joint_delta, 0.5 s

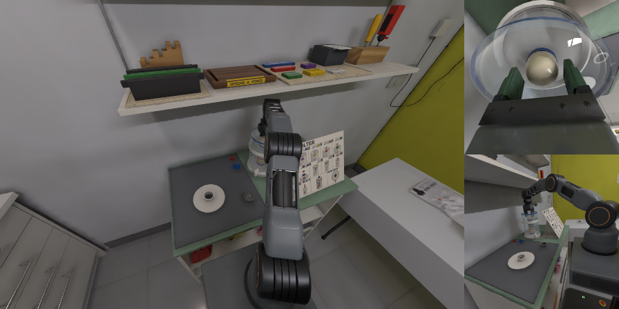R joints 26 51 50 0 79 75, 602 -263 230, 0 0 -100, -98 19 0, 71. Torso joints 511. Base. Camera 18 138 745, 69 -25 -68, -33 -94 0

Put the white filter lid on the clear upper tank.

R520524400630615477503 B500500500
